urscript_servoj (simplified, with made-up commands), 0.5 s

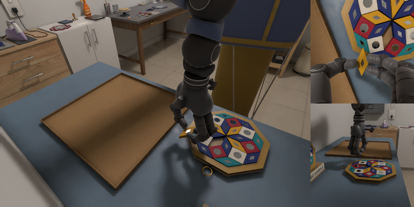R joints 105 27 -115 103 -70 8 102, 758 -109 54, 0 -2 -100, 48 88 -1, 20, tips 0 -23 159, 15 18 160, -15 20 160. Torso joints 638. Camera 1103 -26 461, -67 -38 -64, -46 89 -5
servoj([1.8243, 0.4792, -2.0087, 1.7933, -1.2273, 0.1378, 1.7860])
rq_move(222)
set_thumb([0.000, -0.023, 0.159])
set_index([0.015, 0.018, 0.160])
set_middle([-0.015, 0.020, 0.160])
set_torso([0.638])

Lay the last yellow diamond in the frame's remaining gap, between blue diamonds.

servoj([1.7842, 0.3696, -1.9666, 1.8032, -1.2278, 0.1148, 1.9775])
rq_move(246)
set_thumb([0.000, -0.020, 0.158])
set_index([0.015, 0.017, 0.159])
set_middle([-0.015, 0.017, 0.158])
